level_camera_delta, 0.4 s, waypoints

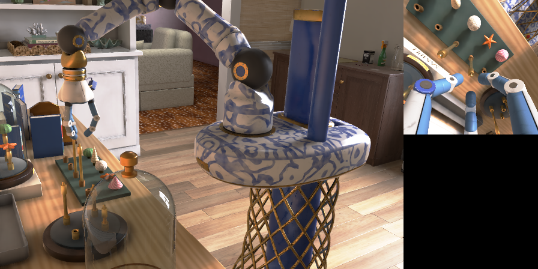R -330 369 1050, 0 100 0, 72 0 -70, 28, tips 0 -22 147, 19 11 147, -19 11 146. Base. Camera 547, 1 33 94, 100 -4 0

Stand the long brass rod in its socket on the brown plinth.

R501547500500500500499i500500499m500500500 B500500500
